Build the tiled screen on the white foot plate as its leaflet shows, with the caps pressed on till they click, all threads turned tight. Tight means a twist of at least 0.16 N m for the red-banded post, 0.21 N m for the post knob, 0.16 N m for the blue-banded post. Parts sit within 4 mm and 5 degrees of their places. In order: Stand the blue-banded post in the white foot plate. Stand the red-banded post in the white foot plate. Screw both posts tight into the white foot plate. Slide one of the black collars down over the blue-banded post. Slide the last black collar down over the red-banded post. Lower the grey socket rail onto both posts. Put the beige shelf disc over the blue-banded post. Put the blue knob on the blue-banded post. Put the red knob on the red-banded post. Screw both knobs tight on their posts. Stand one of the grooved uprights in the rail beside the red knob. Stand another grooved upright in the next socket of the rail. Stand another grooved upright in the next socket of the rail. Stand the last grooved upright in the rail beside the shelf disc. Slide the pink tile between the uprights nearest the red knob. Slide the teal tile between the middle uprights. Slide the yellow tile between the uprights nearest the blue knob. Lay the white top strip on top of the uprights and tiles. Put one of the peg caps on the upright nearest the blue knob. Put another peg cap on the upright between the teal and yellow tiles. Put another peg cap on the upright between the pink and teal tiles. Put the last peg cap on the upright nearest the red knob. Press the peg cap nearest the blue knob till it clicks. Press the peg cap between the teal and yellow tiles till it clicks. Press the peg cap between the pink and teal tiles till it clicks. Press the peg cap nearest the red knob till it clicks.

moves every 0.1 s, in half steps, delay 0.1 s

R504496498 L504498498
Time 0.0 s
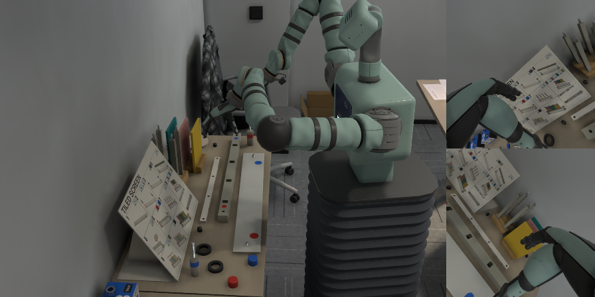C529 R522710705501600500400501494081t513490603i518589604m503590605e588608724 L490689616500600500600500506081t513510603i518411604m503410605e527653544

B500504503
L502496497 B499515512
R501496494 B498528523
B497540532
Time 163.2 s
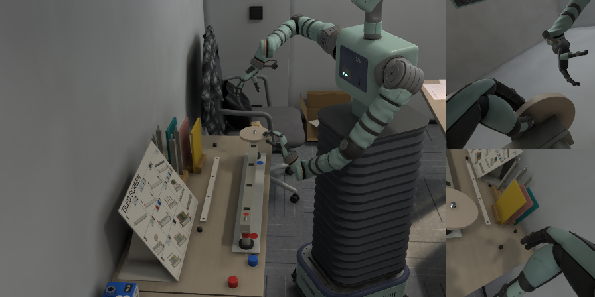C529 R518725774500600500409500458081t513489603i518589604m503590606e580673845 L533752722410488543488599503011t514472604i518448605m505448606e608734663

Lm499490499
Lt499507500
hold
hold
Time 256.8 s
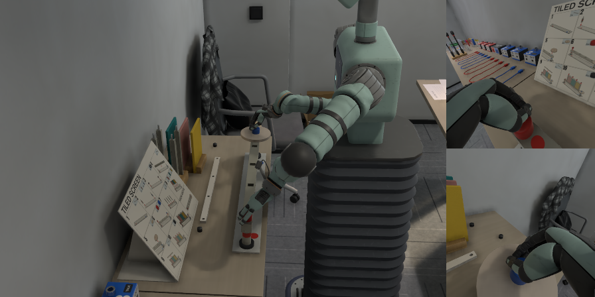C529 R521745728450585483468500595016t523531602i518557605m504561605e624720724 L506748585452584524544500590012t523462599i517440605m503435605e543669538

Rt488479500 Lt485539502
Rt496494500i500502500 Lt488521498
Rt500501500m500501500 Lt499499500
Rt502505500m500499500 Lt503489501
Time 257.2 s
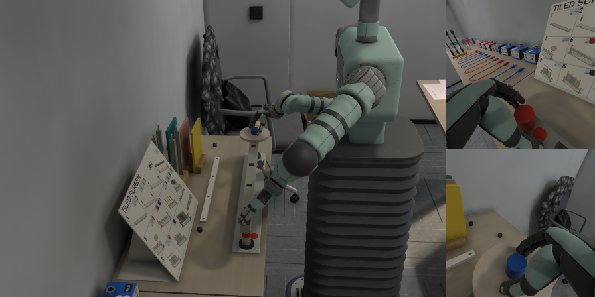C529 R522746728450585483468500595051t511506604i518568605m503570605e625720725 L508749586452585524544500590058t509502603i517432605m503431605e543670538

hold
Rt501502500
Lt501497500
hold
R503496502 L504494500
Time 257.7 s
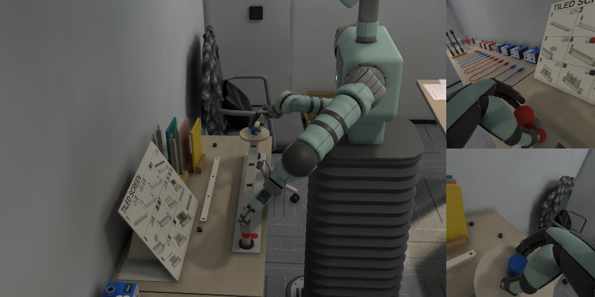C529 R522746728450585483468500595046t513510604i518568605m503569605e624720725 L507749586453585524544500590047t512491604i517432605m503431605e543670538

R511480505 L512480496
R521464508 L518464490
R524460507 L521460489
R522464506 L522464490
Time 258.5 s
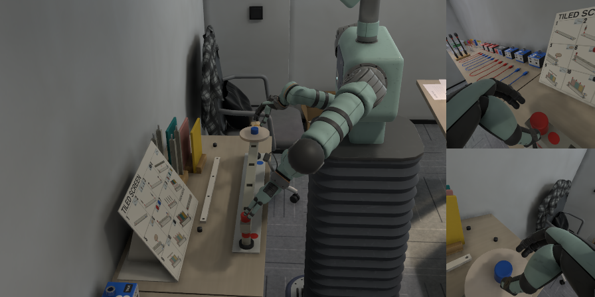C529 R527737729450585483468500595046t513510604i518568605m503569605e628719724 L512740583452585524544500590046t512490604i517432605m503431605e546665534

hold
L502496501
hold
R499498502
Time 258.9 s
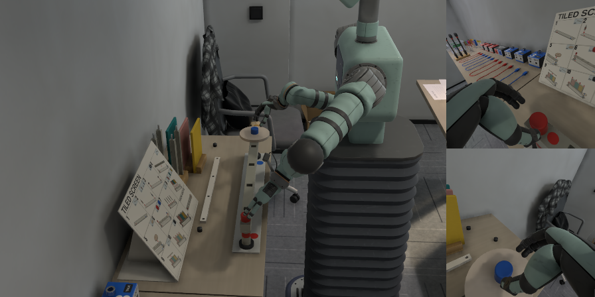C529 R527737729450585483468500595046t513510604i518568605m503569605e628719724 L512740583453585524544500590046t512490604i517432605m503431605e546665534

R499498502
hold
hold
R502496501 L502496501
Re498508503 Le505506496
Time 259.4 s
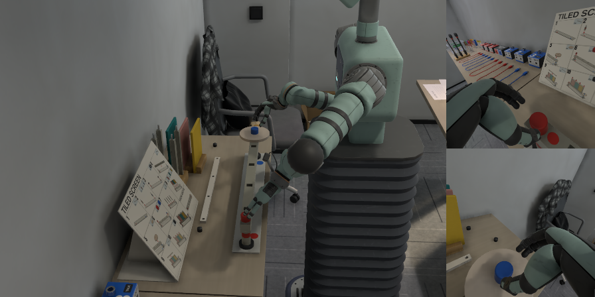C529 R526737729450585483468500595046t513510604i518568605m503569605e628719724 L512740583453585524544500590046t512490604i517432605m503431605e546665534

R502496501e494518501 L502494501e504510493
Re490530496 Le501512494
R500494500e488536493 Le501512491
Re486542489 Le501514491
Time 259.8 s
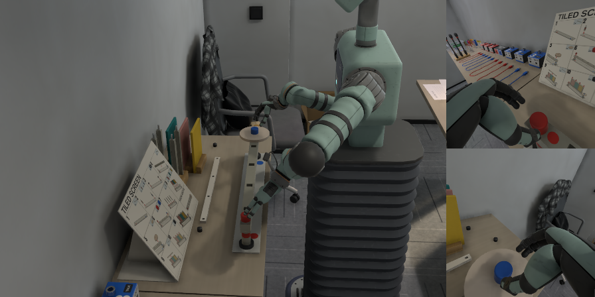C529 R527737729450585483468500595046t513510604i518568605m503569605e627722724 L512740583453585524544500590046t512490604i517432605m503431605e546666533

Re484544488 Le499516490
Re481546488 Le501516491
Re480542487 L502496501e500516493
R502498501e481538488 Le499514494
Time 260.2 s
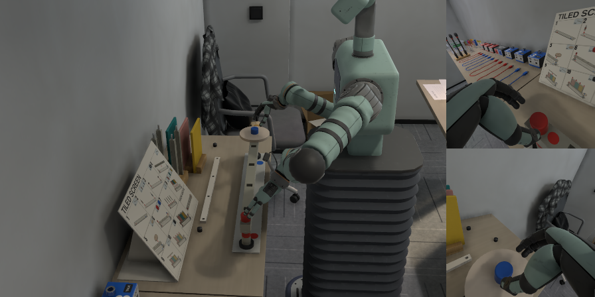C529 R527737729450585483468500595046t513510604i518568605m503569605e623732722 L512740583453585524544500590046t512490604i517432605m503431605e546670530

Re485530491 L500498500e499510494
R500498500e488520493 Le499508497
Re495510497
hold
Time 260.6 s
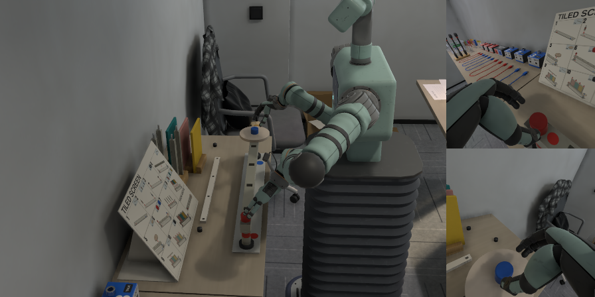C529 R526737729450585483468500595046t513510604i518568605m503569605e620739719 L512740583453585524544500590046t512490604i517432605m503431605e546672529

hold
hold
hold
L500494504506494501500t500497500i500503500m500502500
L496490507512486503500t500495500i500505500m500505500
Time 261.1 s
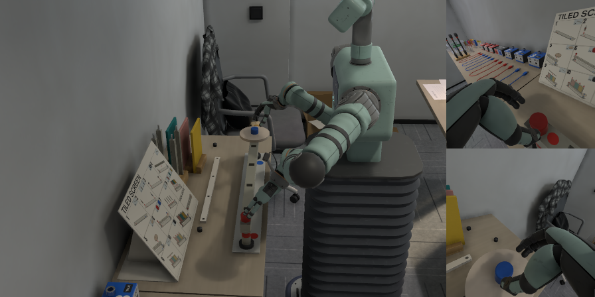C529 R526737729450585483468500595046t513510604i518568605m503569605e620739719 L512740583452584524544499590046t512490604i517432605m503431605e546672529

L492488509517480506500t500495500
L488484512522476506500m500501500
L487482513524476507500t501485497i500510498m500504499
L487482513525474509500t500498500i500503500m500501500
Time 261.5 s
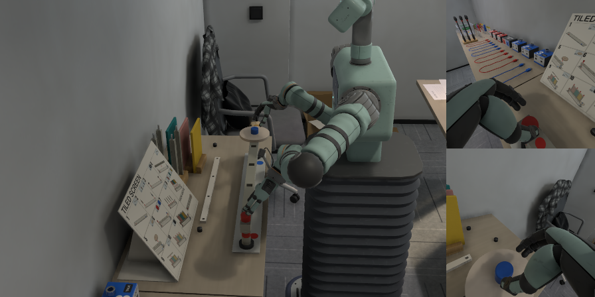C529 R526737729450585483468500595046t513510604i518568605m503569605e620739719 L509737586445578528529487595036t513485604i517437605m503435605e545673530

L487484513526474507500t501488498i500508498m500506499
L487484513525474506500t500506502i500495501m500500501
L489484514524474507500t500506501
L489488514524474507500
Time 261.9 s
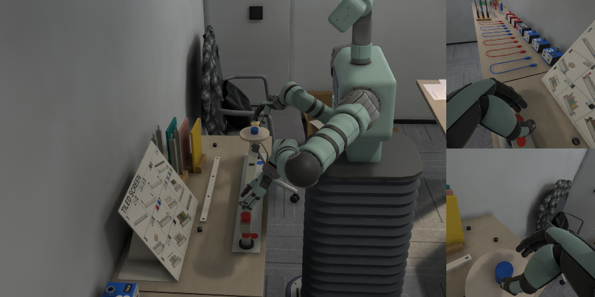C529 R526737729450585483468500595046t513510604i518568605m503569605e620739719 L506734588435569530511469595026t513479604i517441605m503439605e544673531

L488494512524472507500
L488498512522472506500
L490500513522472506500
L490500513521472508500
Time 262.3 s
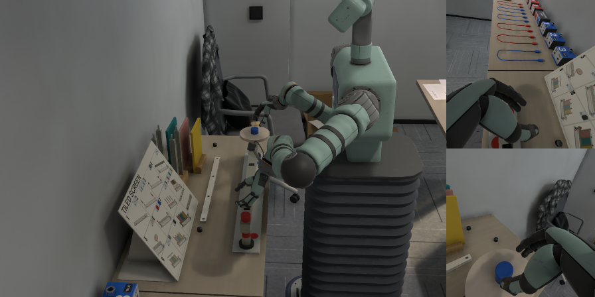C529 R526737729450585483468500595046t513510604i518568605m503569605e620739719 L502733591425560526493453588034t513484604i517437606m503437605e541675533

L490500513523472509500
L490502513524472507500
L490502513522472506500
L492502514522472506500
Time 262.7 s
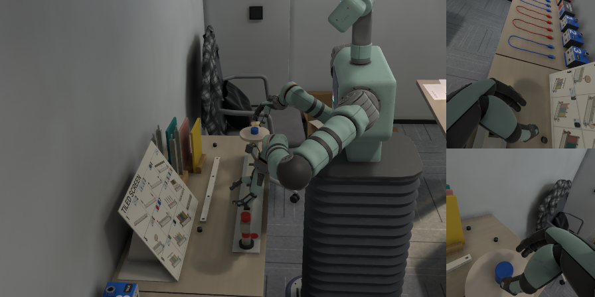C529 R526737729450585483468500595046t513510604i518568605m503569605e620739719 L499734593416552519478438575034t513484604i517437606m503437605e539678536

L492502514521472508500
L492504514521472508500
L493504512521472508500
L494504513521472508500
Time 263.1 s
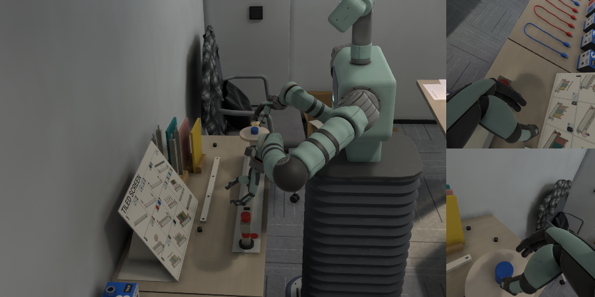C529 R526737729450585483468500595046t513510604i518568605m503569605e620739719 L497735596411545507467425557034t513484604i517437606m503437605e537682539

L494504513519470507500
L494504513519470507500
L493504515521472508500
L493506515521472508500
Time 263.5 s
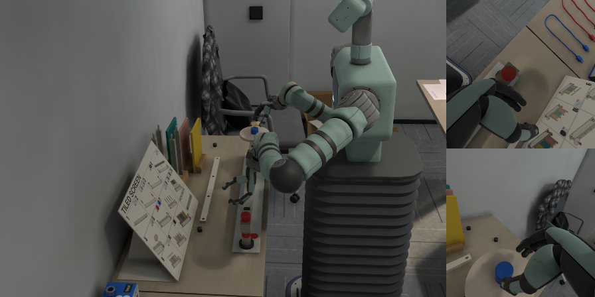C529 R526737729450585483468500595046t513510604i518568605m503569605e620739719 L495736598408539493461415537034t513484604i517437606m503437605e535685543

L495506516521470508500
L495506516519470507500
L495506516519472507500
L495506516521470508500
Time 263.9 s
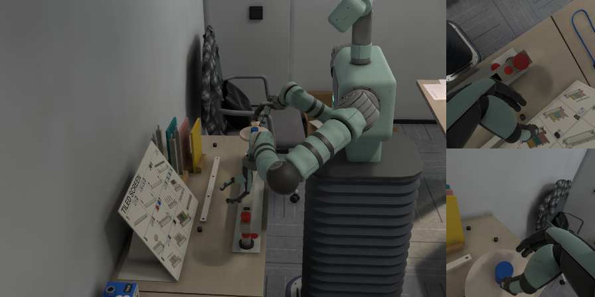C529 R526737729450585483468500595046t513510604i518568605m503569605e620739719 L493738601410536477460409514034t513484604i517437606m503437605e533689547

L497506517521470508500
L497506520519470507500
L495506516519470507500
L495506516519472507500
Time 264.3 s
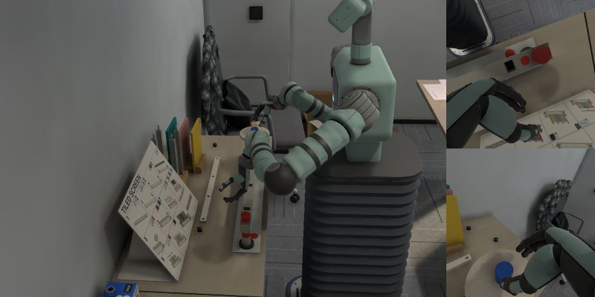C529 R526737729450585483468500595046t513510604i518568605m503569605e620739719 L492740605415536462465407490034t513484604i517437606m503437605e532692551

L496508518519472507500
L496508518518470509500
L496506521520470510500
L497506524521470508500
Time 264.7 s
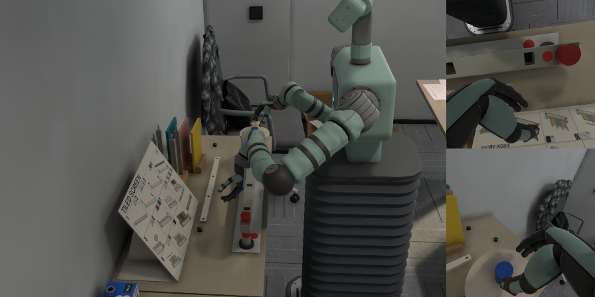C529 R526737729450585483468500595046t513510604i518568605m503569605e620739719 L490743608423537448476408470034t513484604i517437606m503437605e531696555

L497508524519470507500
L495508523519472507500
L495508523521472508500
L498508522521470508500
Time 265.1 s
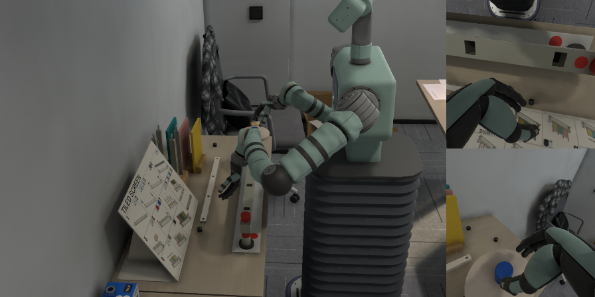C529 R526737730450585483468500595046t513510604i518568605m503569605e620739719 L489745613434542438490413452034t513484604i517437606m503437605e530700560

L497508524518470509500
L495508523518470509500
L496506526521470508500
L495506527521472508500
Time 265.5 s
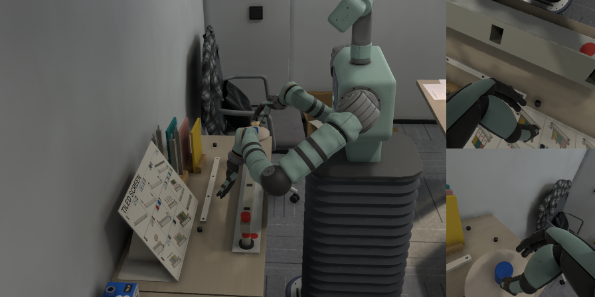C529 R526737730450585483468500595046t513510604i518568605m503569605e620739719 L488748618447548430509421439034t513484604i517437606m503437605e530703566

L494508529521472508500
L496508530521472508500
L496506530521472508500
L496508530522472506500
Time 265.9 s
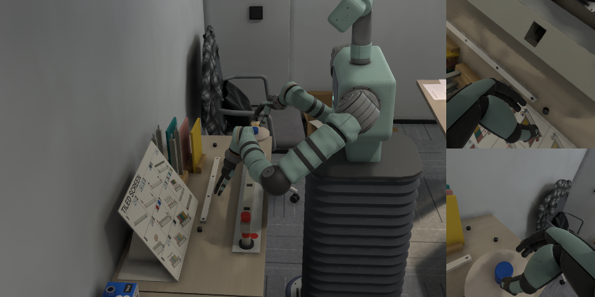C529 R526737730450585483468500595046t513510604i518568605m503569605e620739719 L487750625460557428528433432034t513484604i517437606m503437605e531707571

L494508529522470506500
L494506529521470508500
L494506532521472508500
L493506534521472508500
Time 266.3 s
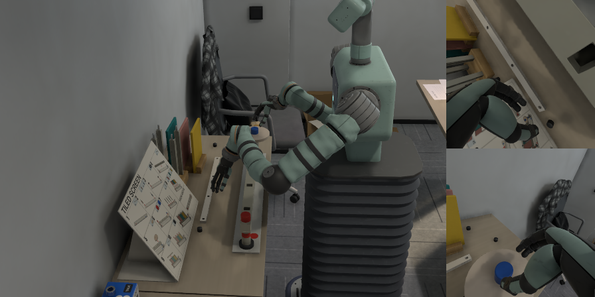C529 R526737730450585483468500595046t513510604i518568605m503569605e620739719 L486753632474567430548446431034t513484604i517437606m503437605e532710577

L493506534522472506500
L494506536524474507500
L493504538524474507500
L492504535524472507500
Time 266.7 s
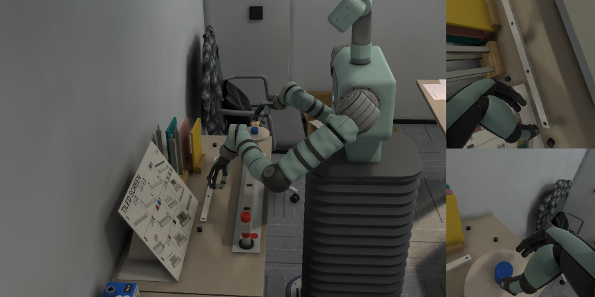C529 R526737730450585483468500595046t513510604i518568605m503569605e620739719 L484755640485577438565460435034t513484604i517437606m503437605e533713583

L492506535524472507500
L492506535525474506500
L492506535523474505500
L493508538522472506500
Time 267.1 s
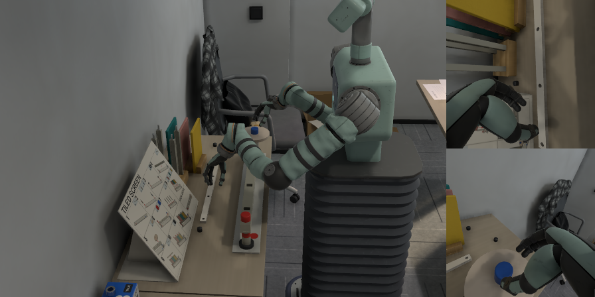C529 R526737730450585483468500595046t513510604i518568605m503569605e620739719 L482757649493587451579475445034t513484604i517437606m503437605e534715590

L492510540525472506500
L492512540527474505500
L494514541526476504500
L492516540526476504500
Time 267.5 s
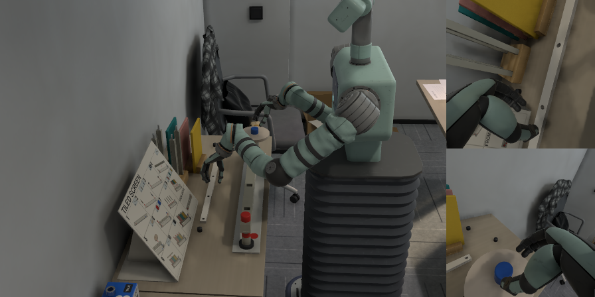C529 R526737730450585483468500595046t513510604i518568605m503569605e620739719 L480761659499594467590487459034t513484604i517437606m503437605e536716597

L492516540527474505500
L494516541526474504500
L492514540525476506500
L493514538525476506500
